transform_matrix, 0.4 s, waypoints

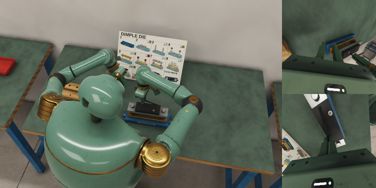R 438 14 162, 1 0 -100, -100 -7 -1, 5. L 497 173 134, 0 -50 -87, 0 -87 50, 24. Base. Camera -340 -391 1352, 54 29 -79, 48 -88 0
right matrix: 0.074 -0.997 0.006 0.438 -0.997 -0.074 0.002 0.014 -0.001 -0.006 -1.000 0.162; gripper: 0.005
left matrix: 1.000 -0.003 0.000 0.497 -0.002 -0.865 -0.501 0.173 0.001 0.501 -0.865 0.134; gripper: 0.024
base: 0.000 0.000 0.000

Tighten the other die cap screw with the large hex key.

right matrix: -0.530 -0.848 -0.003 0.435 -0.848 0.530 -0.001 0.015 0.002 0.002 -1.000 0.158; gripper: 0.000
left matrix: 1.000 -0.002 -0.001 0.497 -0.002 -0.865 -0.501 0.173 0.000 0.501 -0.865 0.134
base: 0.000 0.000 0.001
